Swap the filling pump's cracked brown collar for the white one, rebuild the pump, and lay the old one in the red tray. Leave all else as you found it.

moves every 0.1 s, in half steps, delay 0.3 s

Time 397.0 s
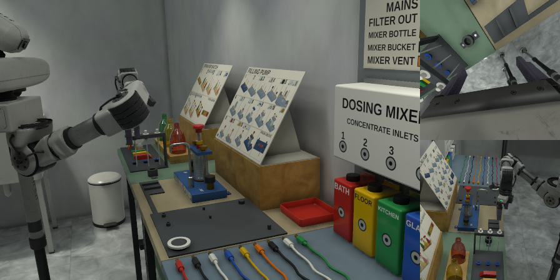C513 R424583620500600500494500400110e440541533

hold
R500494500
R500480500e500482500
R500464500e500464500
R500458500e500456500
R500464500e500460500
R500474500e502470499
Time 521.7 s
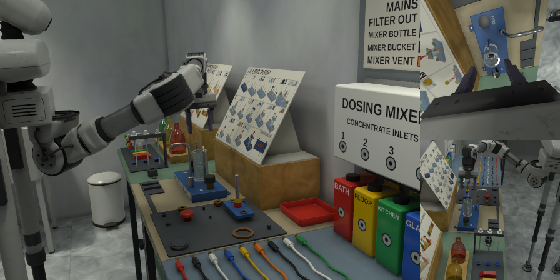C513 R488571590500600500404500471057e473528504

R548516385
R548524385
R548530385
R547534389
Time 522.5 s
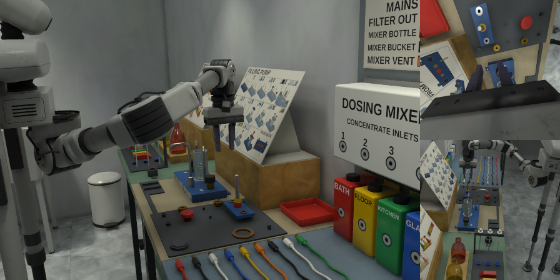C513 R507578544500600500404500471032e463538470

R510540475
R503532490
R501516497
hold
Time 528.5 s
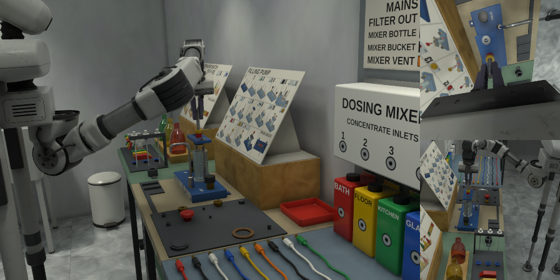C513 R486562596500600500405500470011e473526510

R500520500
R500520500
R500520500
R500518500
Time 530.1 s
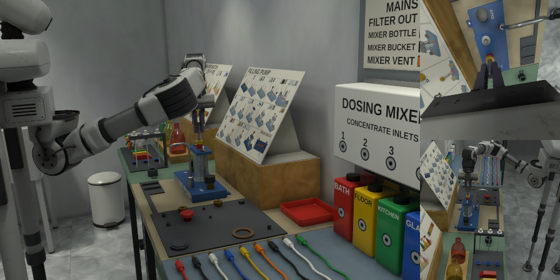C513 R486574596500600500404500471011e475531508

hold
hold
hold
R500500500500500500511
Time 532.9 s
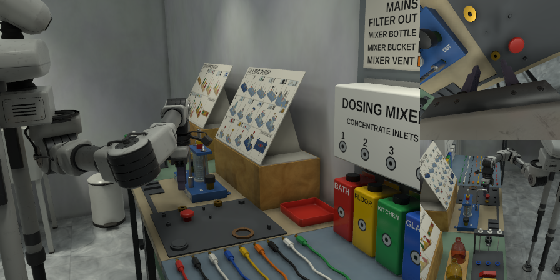C513 R473605542500600500502500400046e455557456

hold
R500502500
hold
hold
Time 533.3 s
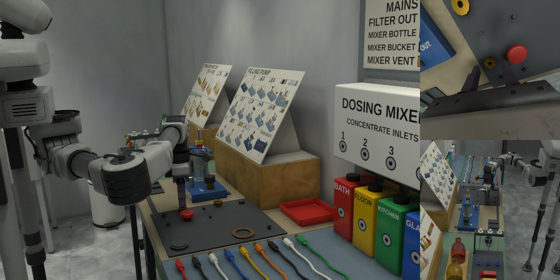C513 R472615539500600500512500401046e452565452

hold
hold
hold
R500514500500516500490
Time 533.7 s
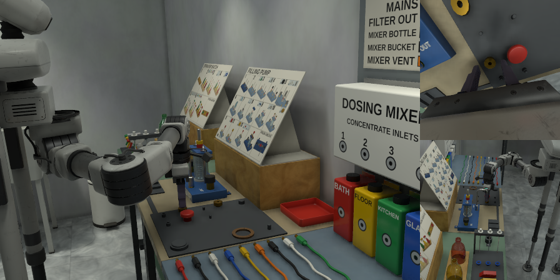C513 R472615539500600500511500401046e452565452

R500530500500528500500
R502532499500520500500
R500524500500508500500
R500514500
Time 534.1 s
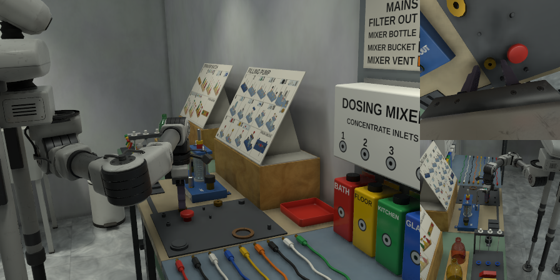C513 R472617539500600500504500400046e452565452

hold
hold
R500500500500500500464
hold
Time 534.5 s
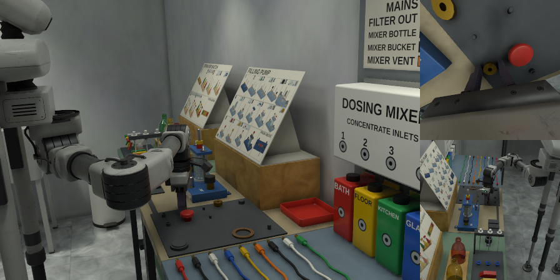C513 R472622539500600500497500400036e451567451

hold
hold
hold
hold
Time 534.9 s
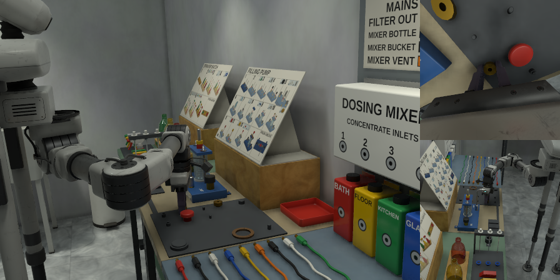C513 R472622539500600500497500400026e451568451

R500476500500494500500
R501448504500484500500
R502418512500472500500
R506396523500462500500e520428527
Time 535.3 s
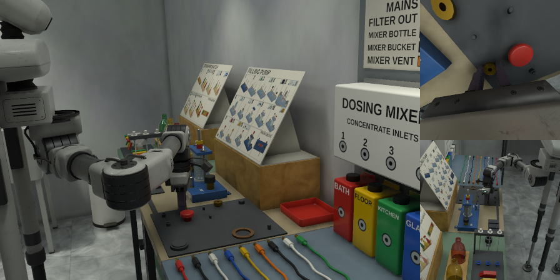C513 R472621539500600500498500400026e451568451

R510388539498450501500e529410540
R511388555498442501500e539420556
R514392563500440500500e533414563
R517400564501438502500e530426566
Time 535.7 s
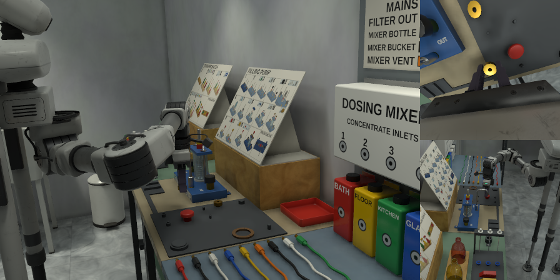C513 R473602543500600500521500402026e454558454

R522412573500438500500
R530430583502438499500
R538454593500438500500
R543476595500440500500
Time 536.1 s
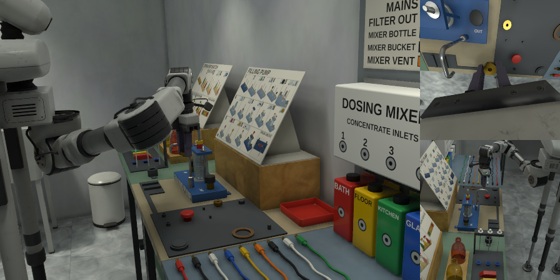C513 R476579556500600500563500422026e461540467

R542490589502448499500
R537500574502458499500
R524508549501474497500
R514512527501486497500
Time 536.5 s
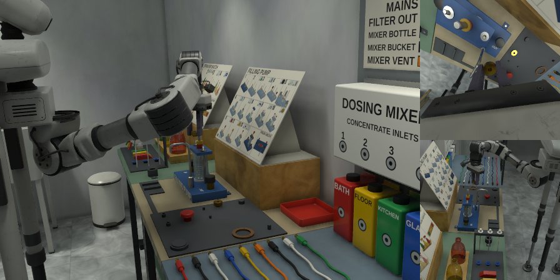C513 R485570576499600500590501457026e472537488

hold
R503504501
hold
hold
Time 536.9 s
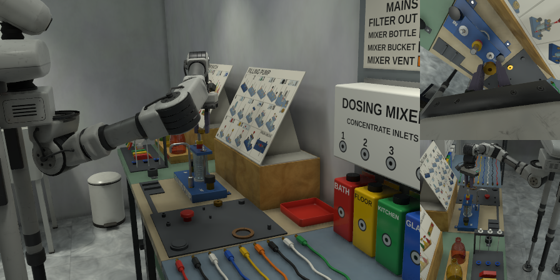C513 R489572585500600500597500474026e476539500

hold
hold
hold
R500516500
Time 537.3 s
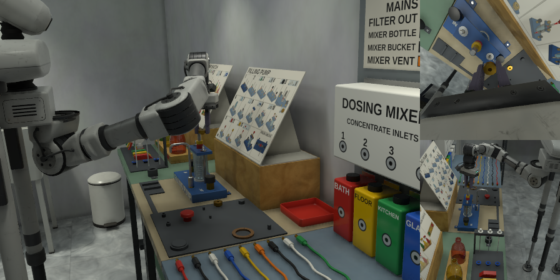C513 R489572585500600500597500474026e476539500

R500532500
R500542500500502500500
R500540500
R500532500500502500500
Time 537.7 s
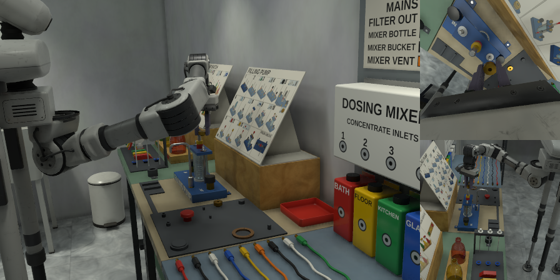C513 R489574585500600500597500474026e476540500

R500522500
R499518498
R499514498
R500508500
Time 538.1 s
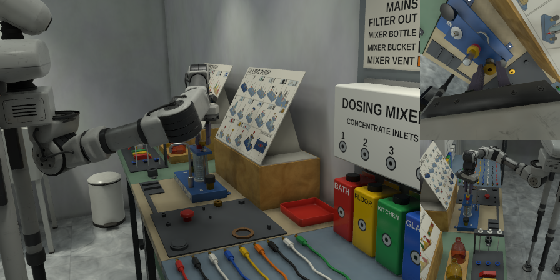C513 R489582585500600500596500473026e477544499

hold
hold
hold
R500498500500548500500
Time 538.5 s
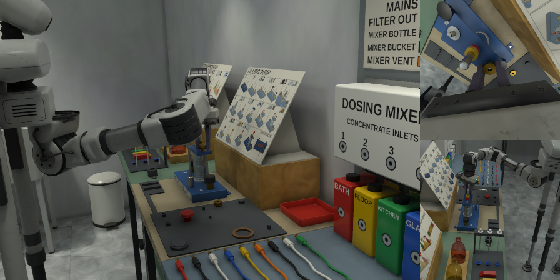C513 R489585585500600500596500473025e478546498

R500500500500598500500
R500500500500618500500e489464493
R500500500500618500500
R500500500500618500500
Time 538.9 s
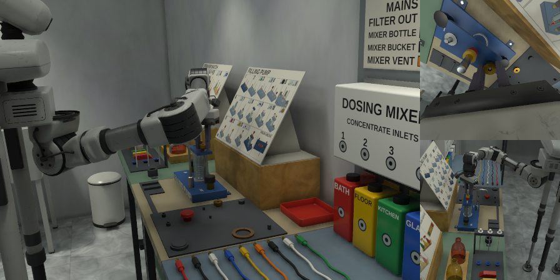C513 R489585585500600500587500450025e477545498

R500500500500618500500
R500500500500618500500
R502500499500618500500e495488498
R502500499500620500500e497494499
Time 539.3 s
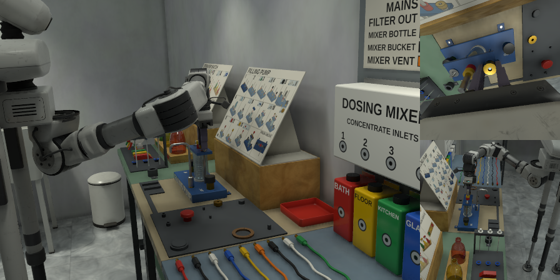C513 R489585585500600500517500401025e475538497

R500500500500620500500e500500500
R499500498500618500500e500500500
R499500498500618500500e497496499
R499500498500618500500e500502500
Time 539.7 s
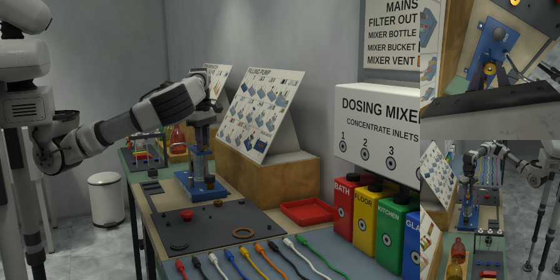C513 R489585585500600500434500425025e474533497

R499500498500618500500
R499500498500618500500e501504497
R499500498500620500500
R499500498500618500500e502504499
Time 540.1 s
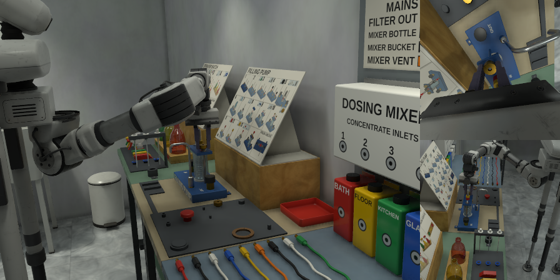C513 R489585585500600500400500503025e473534497

R499500498500618500500e500500500
R499498498500618500500e503508501
R499498498500618500500e502506499
R499498498500618500500e500500500
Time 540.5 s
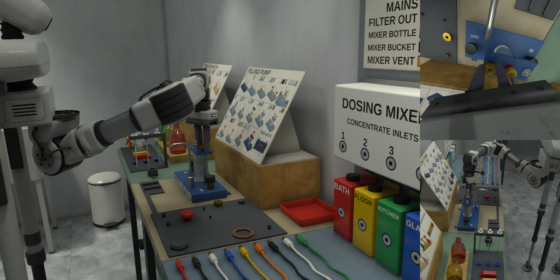C513 R489585585500600500439500580025e473533497

R499498498500620500500e500498500
R499498498500620500500e498494501
R499498498500618500500e501502502
R500498500500618500500
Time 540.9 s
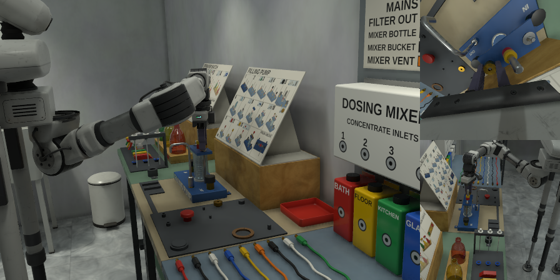C513 R489585585500600500523500597025e473534497

R500500500500610500511e492478501
R500500500500570500500
hold
R500498500500504500500
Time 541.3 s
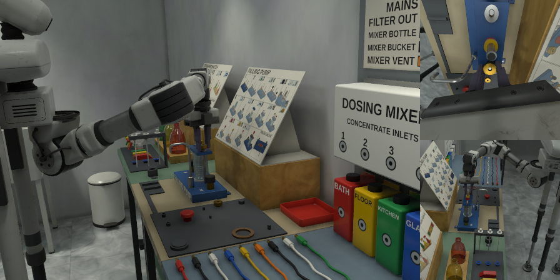C513 R489585585500600500590500544025e473532497

hold
R500500500
hold
hold
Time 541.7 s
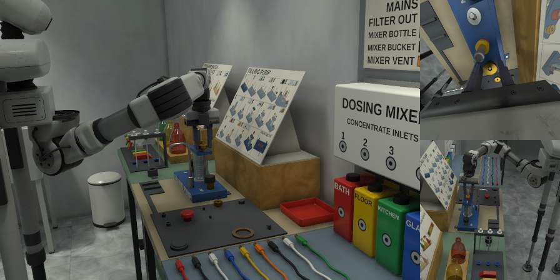C513 R489585585500600500597500524036e472530497

hold
R500500500500450500500
R500500500500400500500
R500500500500384500500
